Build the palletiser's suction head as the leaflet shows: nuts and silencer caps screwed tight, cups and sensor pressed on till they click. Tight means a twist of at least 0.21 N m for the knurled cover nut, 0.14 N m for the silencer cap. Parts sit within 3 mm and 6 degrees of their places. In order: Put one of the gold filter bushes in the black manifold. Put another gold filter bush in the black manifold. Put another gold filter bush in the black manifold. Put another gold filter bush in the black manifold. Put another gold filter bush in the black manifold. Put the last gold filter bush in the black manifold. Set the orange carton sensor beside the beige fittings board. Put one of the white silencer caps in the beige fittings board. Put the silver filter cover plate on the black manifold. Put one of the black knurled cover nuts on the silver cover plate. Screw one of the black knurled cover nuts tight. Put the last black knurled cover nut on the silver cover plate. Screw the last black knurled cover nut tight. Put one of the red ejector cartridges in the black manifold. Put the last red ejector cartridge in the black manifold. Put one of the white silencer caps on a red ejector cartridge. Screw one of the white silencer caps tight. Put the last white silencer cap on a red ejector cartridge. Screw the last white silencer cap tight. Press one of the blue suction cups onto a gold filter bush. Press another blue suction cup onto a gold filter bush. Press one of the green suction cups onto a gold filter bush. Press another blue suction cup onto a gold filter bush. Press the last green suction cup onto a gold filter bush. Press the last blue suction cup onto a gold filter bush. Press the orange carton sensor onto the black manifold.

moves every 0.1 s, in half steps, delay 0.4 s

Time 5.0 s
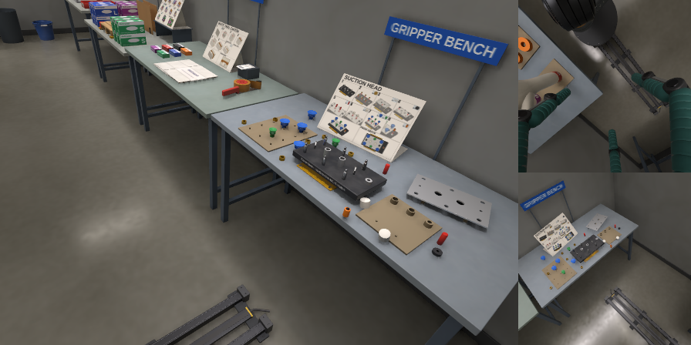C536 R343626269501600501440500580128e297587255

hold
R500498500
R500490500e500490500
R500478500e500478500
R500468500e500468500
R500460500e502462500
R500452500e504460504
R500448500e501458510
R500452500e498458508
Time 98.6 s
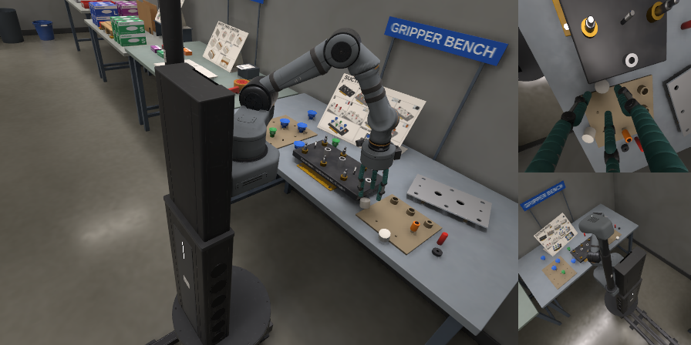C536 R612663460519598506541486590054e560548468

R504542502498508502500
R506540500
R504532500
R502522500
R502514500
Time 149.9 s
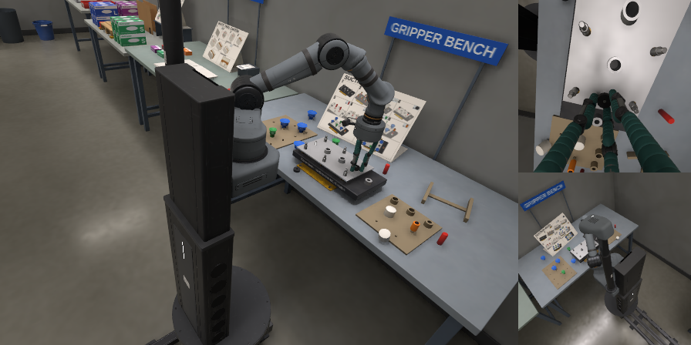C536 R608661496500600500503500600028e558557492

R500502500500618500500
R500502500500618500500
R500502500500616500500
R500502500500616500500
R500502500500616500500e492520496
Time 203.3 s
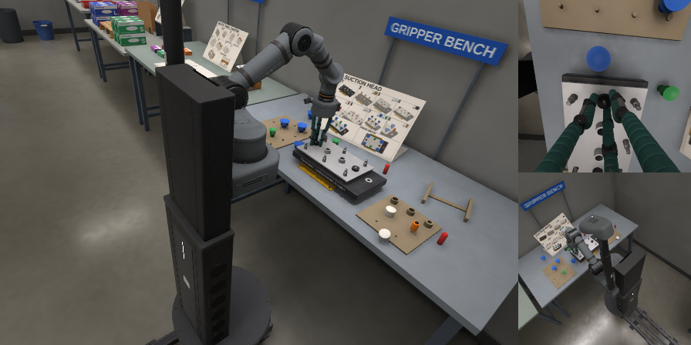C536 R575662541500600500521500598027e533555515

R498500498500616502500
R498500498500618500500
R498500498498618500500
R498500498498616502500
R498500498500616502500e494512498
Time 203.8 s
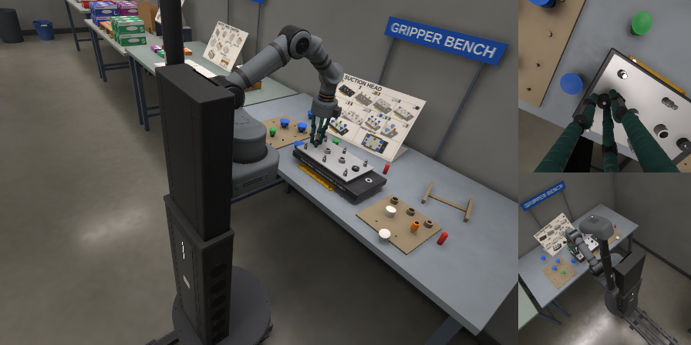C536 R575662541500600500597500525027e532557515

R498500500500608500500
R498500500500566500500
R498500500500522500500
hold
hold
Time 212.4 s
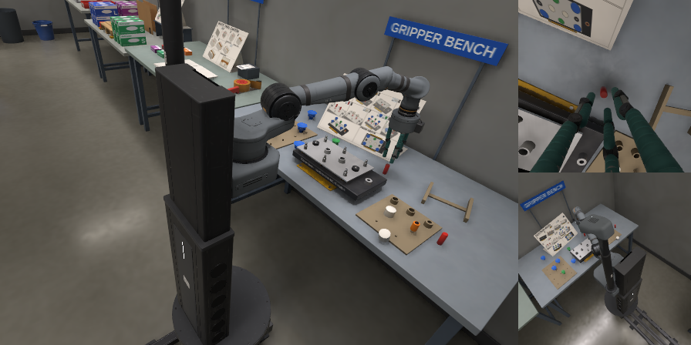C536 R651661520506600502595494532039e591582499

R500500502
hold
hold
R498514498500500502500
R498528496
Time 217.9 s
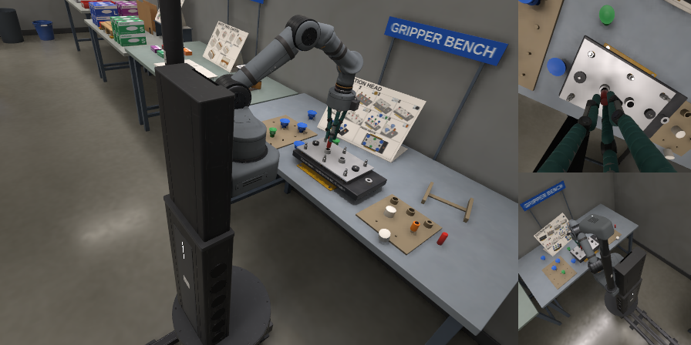C536 R585648526500600500595500532017e537548506

hold
hold
R500512500
R500526500
R500530500
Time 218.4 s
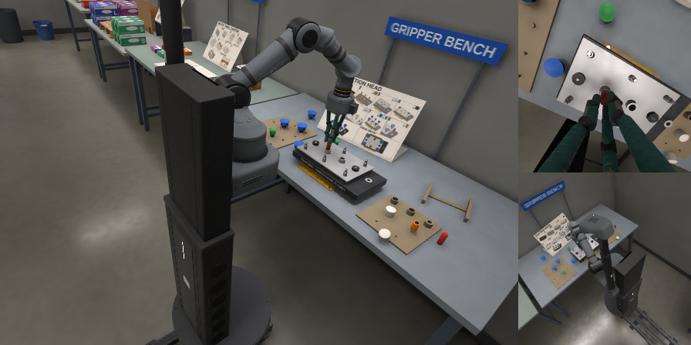C536 R585651527500600500595500532017e537550507

R500526500
R498522498
R500514500500500500515
R500508500500500500514
hold
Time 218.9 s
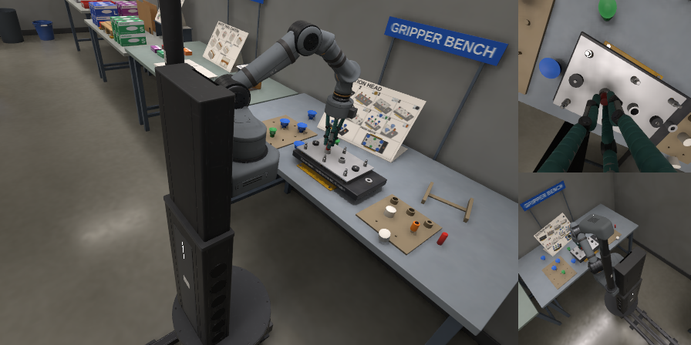C536 R585656527500600499595500532017e539552507

hold
hold
hold
R500496500
R502482498e490494495
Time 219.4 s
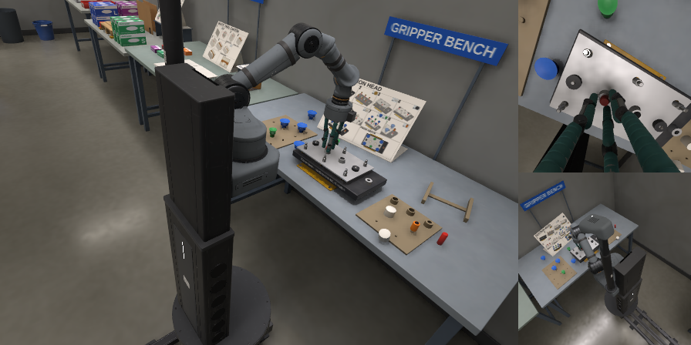C536 R585659526500600500595500532031e539554508

R506466492500500500508e491488490
R522466471
R541476448500500500500
R556492429500500500500
R564500420500500498500
R564504416
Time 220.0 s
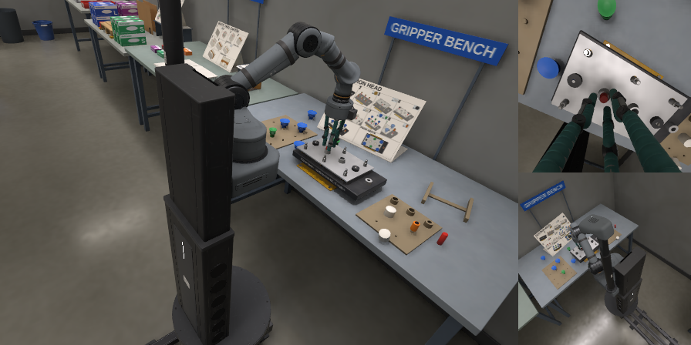C536 R586655526500600500595500532032e538553507

R564504416500500498500
R564506418
R564506416e546520457
R564506416500500498500
R564504418
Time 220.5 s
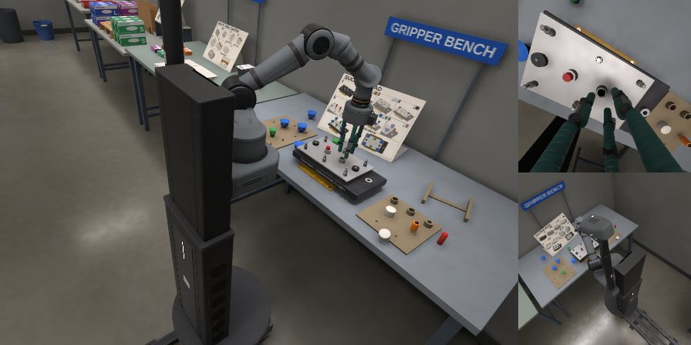C536 R600652507501600500595499532039e548552497

R566504418500500496500
R564506418
R564506416
R564506418
R566504416500500496500
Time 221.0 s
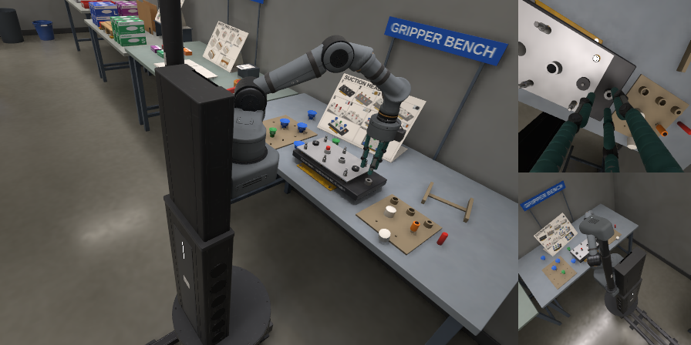C536 R618654484502600500595498532039e563557485

R564504416
R562504419500500496500
R564506418
R566506418
R566506416500500496500
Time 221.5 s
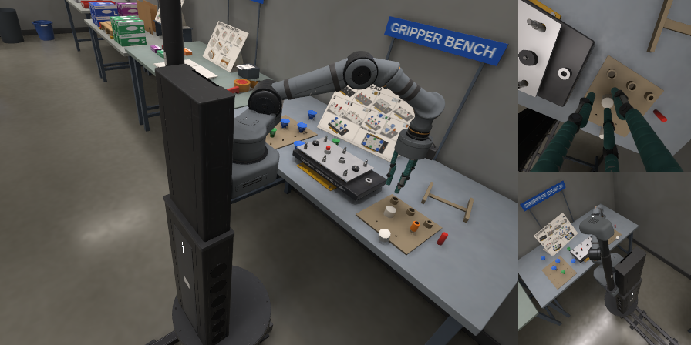C536 R636655461503600500595497532039e578563471

R564504416
R560504423500500496500
R551510437
R536516456
R521518479
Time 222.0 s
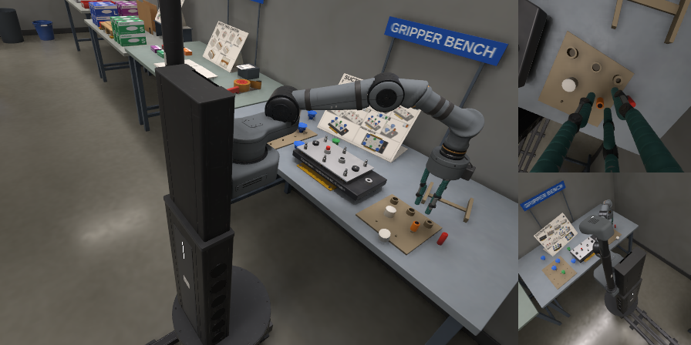C536 R653656438504600499595496532039e594572453

R510518495
R504510502
hold
R500500500
hold
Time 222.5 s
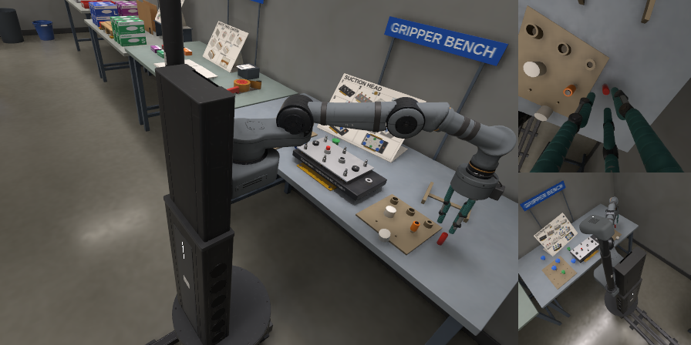C536 R664660423505600499595495532039e604582438

hold
hold
hold
R502516498
R504532498
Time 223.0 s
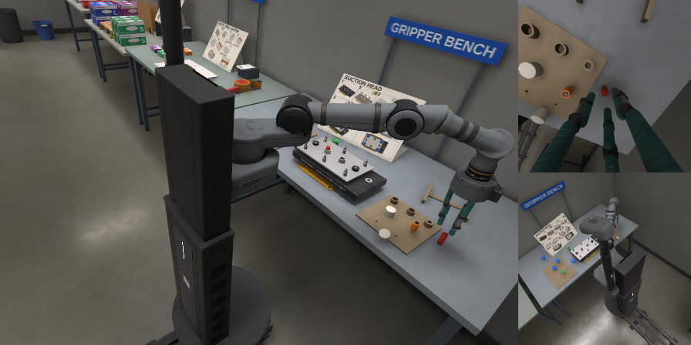C536 R665661423506600499594495532039e603583439

R506538498
R506536500
R502526500
R502518500
hold
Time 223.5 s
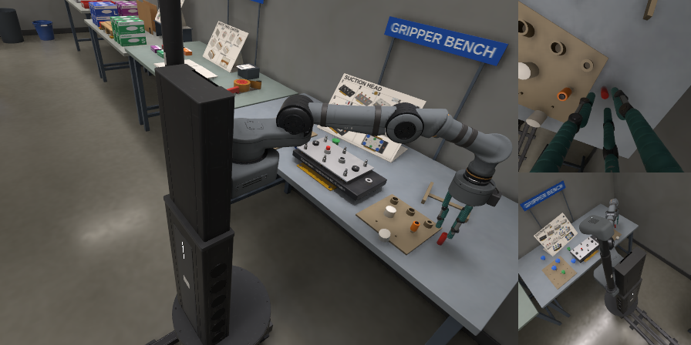C536 R665665423506600499594495532039e604585438

hold
hold
R500500502500500500472
hold
hold
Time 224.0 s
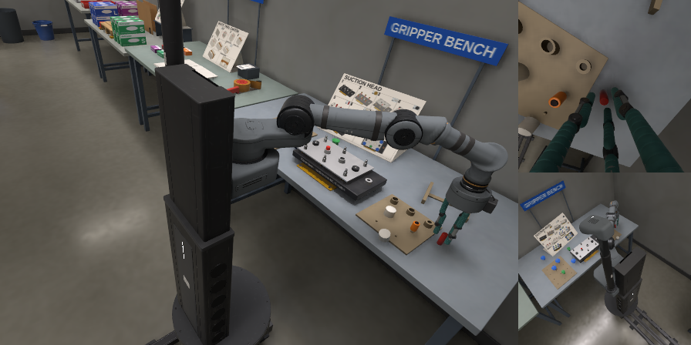C536 R666671422506600499594495532039e605590438

hold
hold
hold
hold
R500500500500500500492
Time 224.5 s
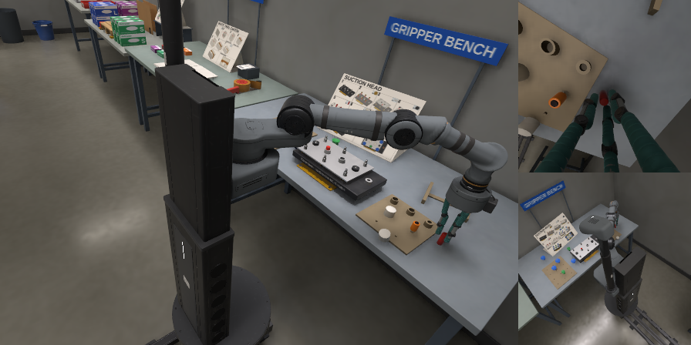C536 R666671423506600499594495532022e605590438

R498496500
R496484502
R492468506
R477460523
R462460544
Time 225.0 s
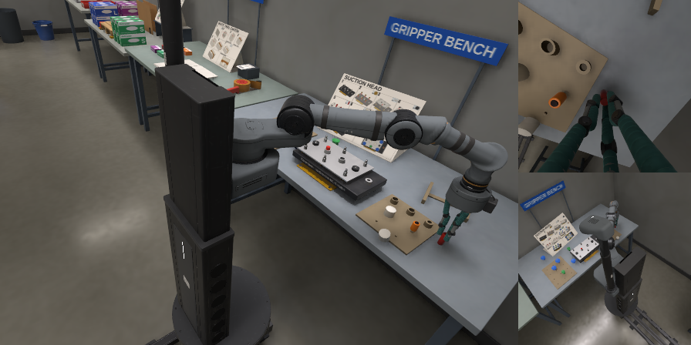C536 R666671423506600499594495532017e605590438

R449466563
R440476575
R438482577498500504500
R438480577500500506500
R438480579
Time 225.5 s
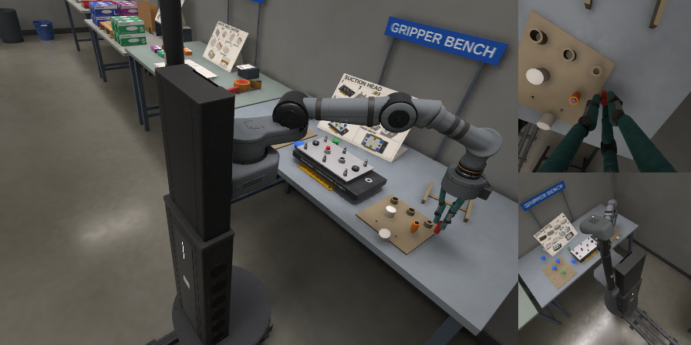C536 R660662429507600500594493532017e600580444

R436482580
R436482580498500504500e447470561
R438480579
R438480579500500504500
R440482577
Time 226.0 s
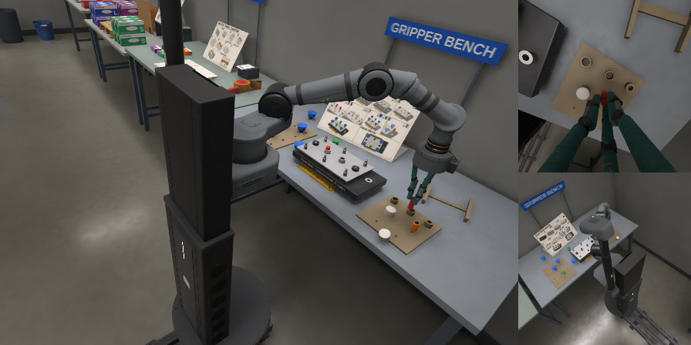C536 R643656451506600500594495532017e586567462

R440480579500500504500
R438480579500500506500
R438480579
R440482577
R438480579
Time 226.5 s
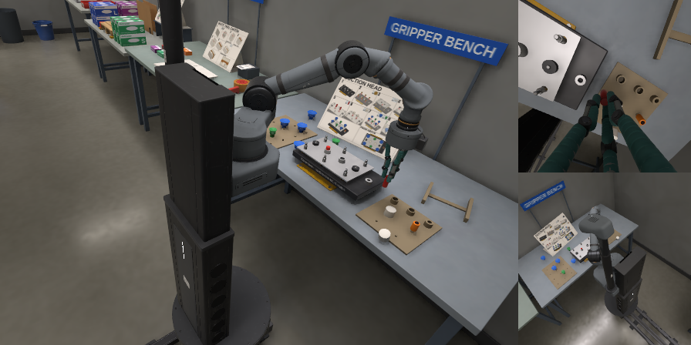C536 R626651473504600500594496532017e570557477

R438480577500500504500
R440482577e452486539
R446484571e454490535
R455492556500500502500
R468502540
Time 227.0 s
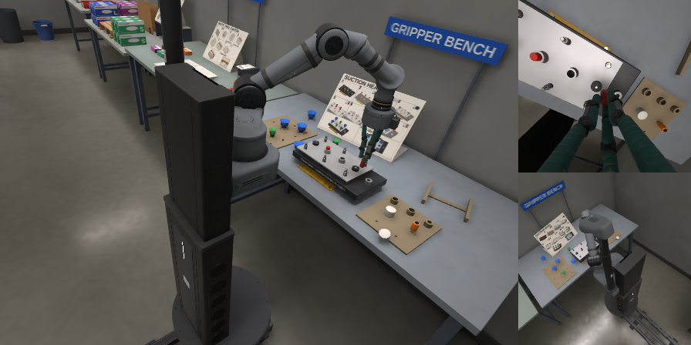C536 R609645494503600500595498532017e556549490

R485512521
R496516508
hold
R500502500
hold
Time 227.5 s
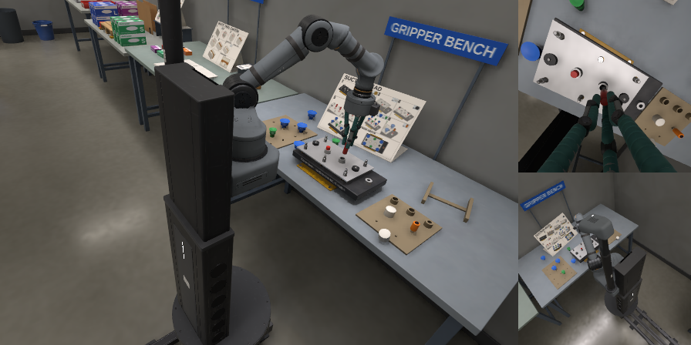C536 R597644510501600500595499532017e545546498

hold
hold
hold
hold
R500510500498500498500
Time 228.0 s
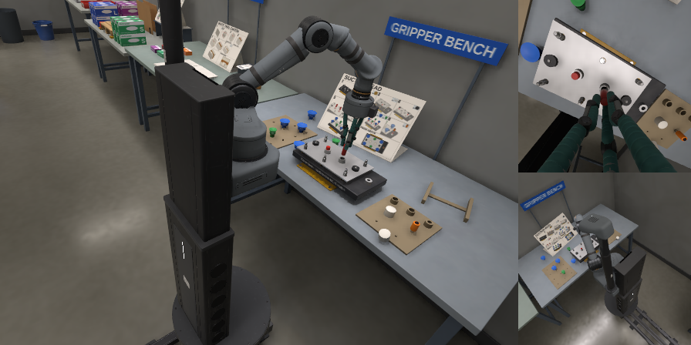C536 R597645510501600500595499532017e545547499

R500518500498500496500
R500520500498500494500
R500518500
R500516500
R500512500
R500506500
hold
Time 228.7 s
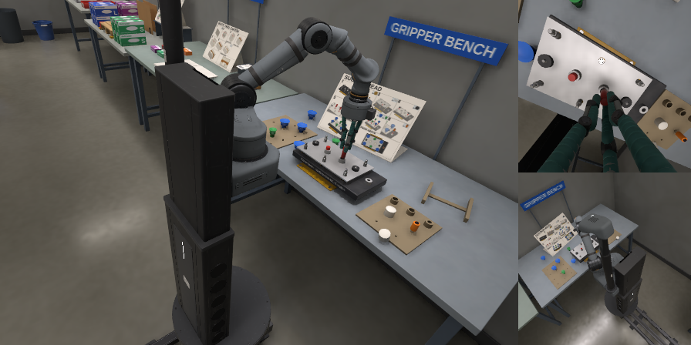C536 R597649510504600498595497532017e544548499

hold
R500512500
R500524500
R500530500
R500528500
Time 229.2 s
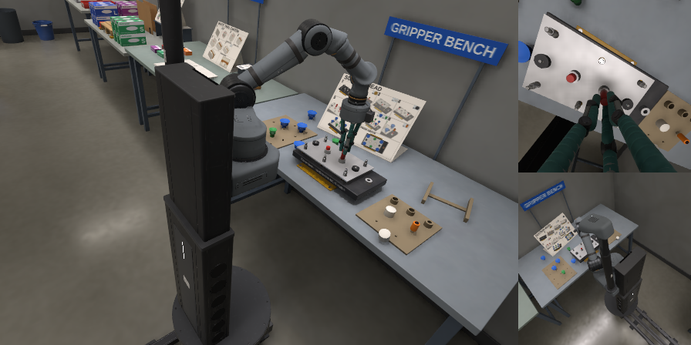C536 R597651510504600498595497532017e545549500

R500522500
R500514500500500500526
hold
R500502500
hold
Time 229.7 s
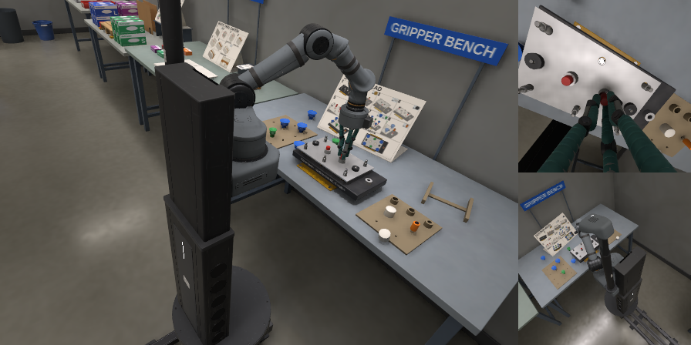C536 R597658510503600498595497532017e547552500

hold
hold
R500498500
R500482500
R502464496500498500513
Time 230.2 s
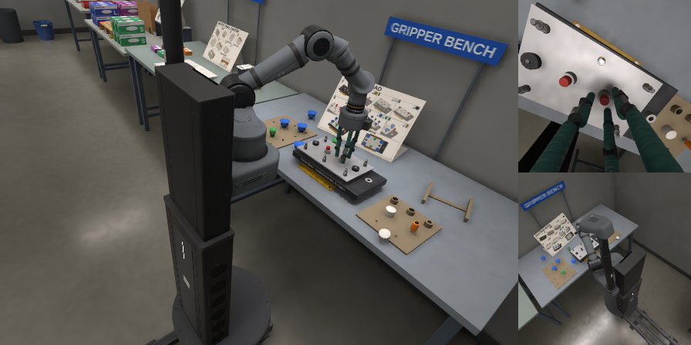C536 R597659510503600498595497532043e547553500

R511456479500488500500
R524460461500476500500
R539482438500462502500
R548506421498450502500
R553518413498444502500e550522457
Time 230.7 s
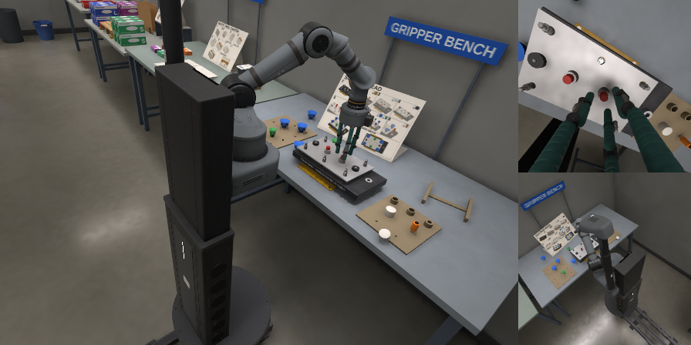C536 R598654510504600498594497534046e546551500

R553520413500442502500
R551520411500444502500
R553520411500444500500
R553520413500444500500
R553518413500442500500
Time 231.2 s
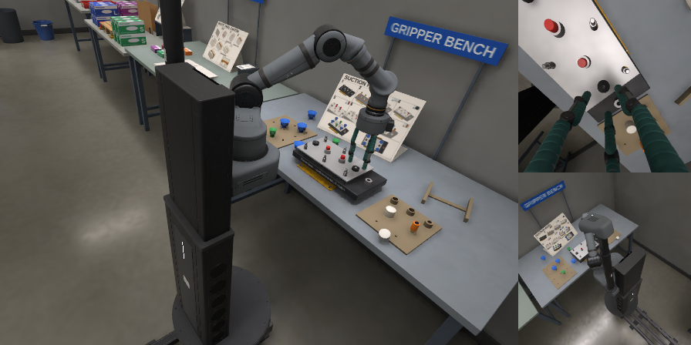C536 R609652490503600499571499570056e554550490

R551520413500444500500
R550520417500446500500
R539520436500458500500
R526522455500470500500
R513522477500484498500
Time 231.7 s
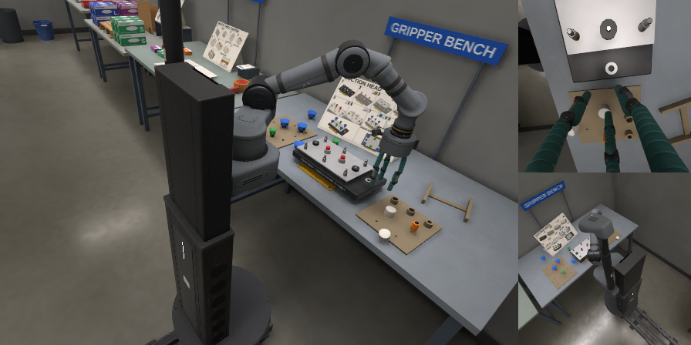C536 R624658466501600500524500597056e570556476

R506518494
R500510500
hold
R500500500
hold
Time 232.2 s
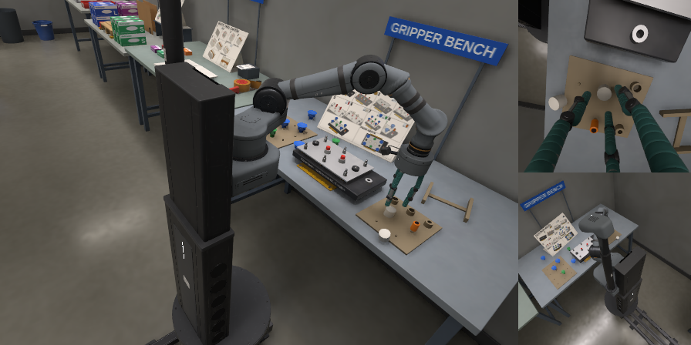C536 R631664453500600501495499600056e581563465

hold
R502512500
R502524498
R502534498
R502538498
R500534498
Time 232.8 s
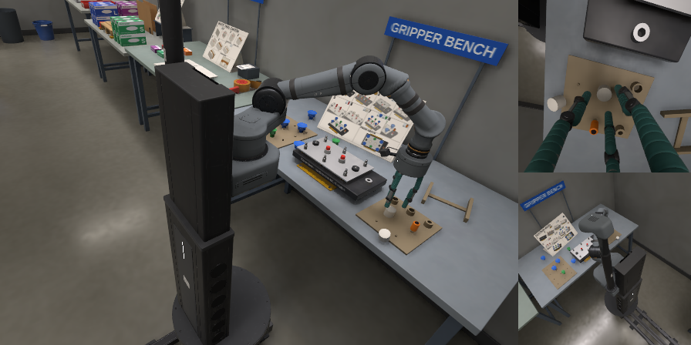C536 R631664453500600501495499600056e581563465

R498526500e502524500
R500518500
R500512500500500500473
hold
R500504500
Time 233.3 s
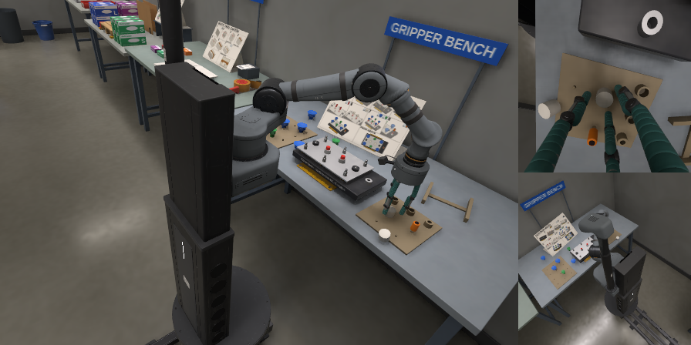C536 R632673452500600501495499600056e583569464

hold
hold
hold
hold
R500500500500500500492
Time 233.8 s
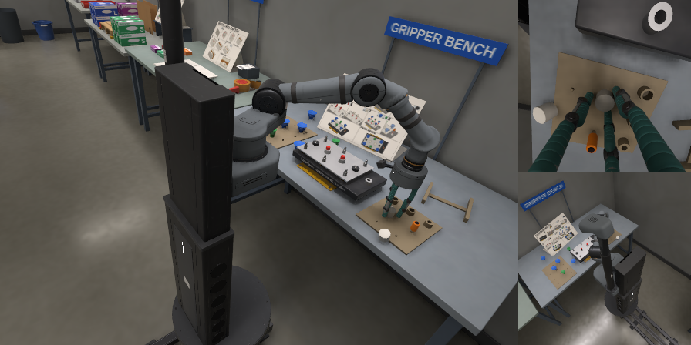C536 R632676452500600501495499600042e583572464

R500496500
R500480500
R498462502500498500504
R493448512500488500500
R483444527500472500500
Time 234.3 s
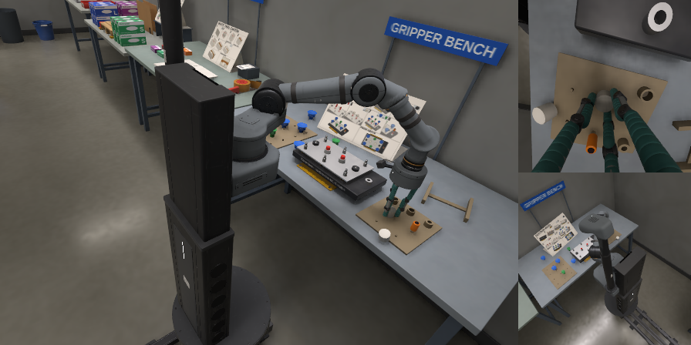C536 R632676452500600501495499600034e583572464

R471454548498448500500
R461466564498426502500
R458472572498416502500
R456474574500414502500
R454476577500414502500
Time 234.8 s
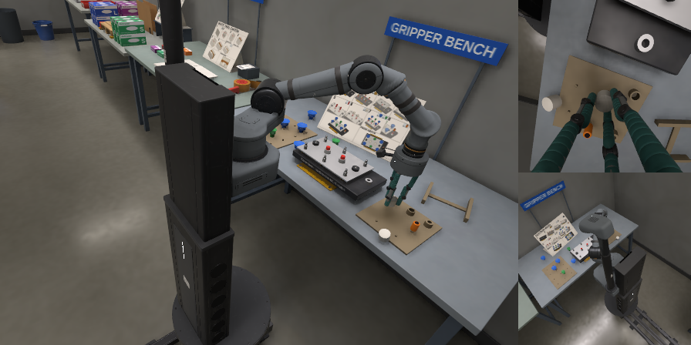C536 R629664456501600501480500598034e579564467

R454476577500414502500
R456476576500416502500e460474544
R456476576500414502500e456480544
R454476575500414502500e460478542
R454474577500414502500
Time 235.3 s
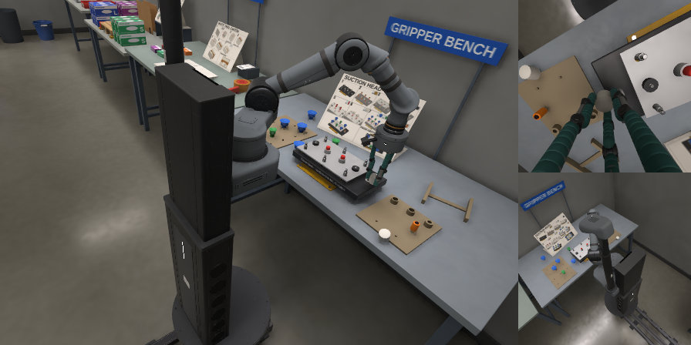C536 R617657477501600500415501553034e569552479

R456476574500416500500
R456478572500418500500
R463486562500430502500
R471496550500444502500
R485508527500468502500
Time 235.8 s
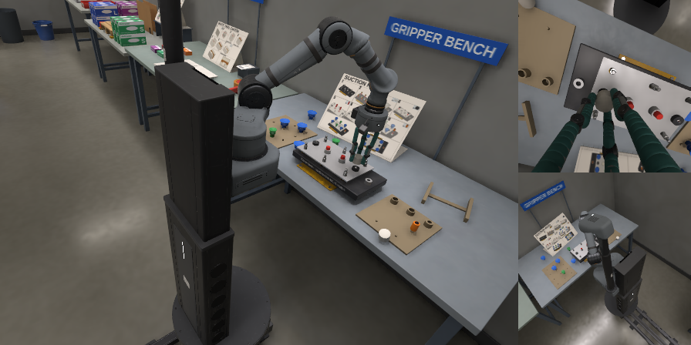C536 R605650498500600500404500474034e557545491

R494514508
R500512500502500500500
hold
hold
hold
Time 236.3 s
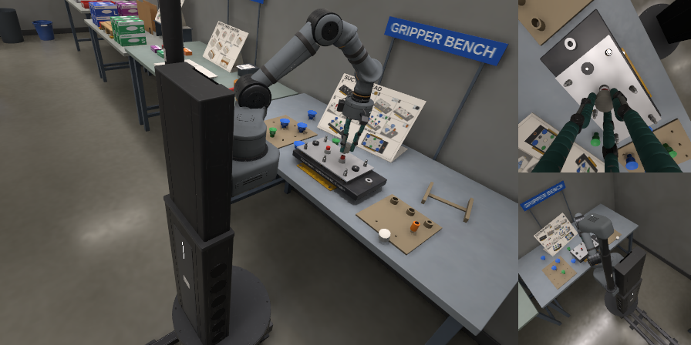C536 R597649511499600499428499430034e551542499

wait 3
R500510500
R498520500
R498526500
R500524500
R500522500
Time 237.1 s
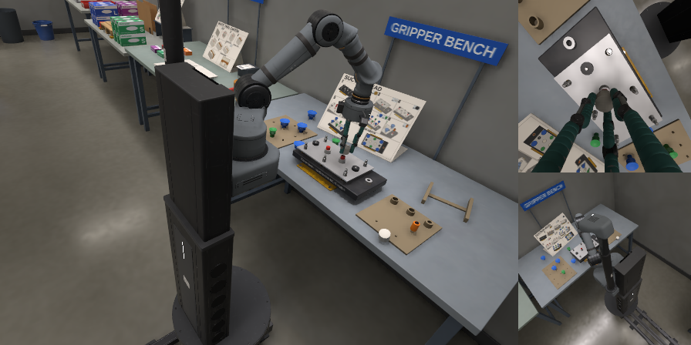C536 R597650510500600500428500431034e551542499

R500518500
R500514500
R500512500500508500500
R500506502500548500500
R498504502500590500500
